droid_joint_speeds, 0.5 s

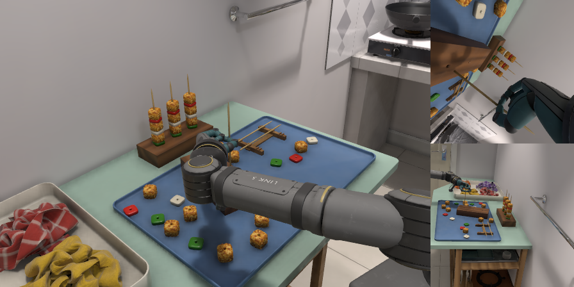R joints -100 65 -77 79 -23 62 11, 470 256 164, 27 -95 -17, 96 27 2, 0, tips 15 32 90, 17 43 92, 5 37 56. Torso joints 384. Base. Camera -141 634 578, 75 -42 -51, -51 -86 -5

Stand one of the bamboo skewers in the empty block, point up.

[-0.01, 0.05, 0.03, 0.04, 0.01, -0.03, 0.06, 1.00, 0.000, 0.000, 0.000, 0.000, 0.000, 0.000, 0.000, 0.000, 0.000, 0.000, 0.000, 0.000, 0.000]
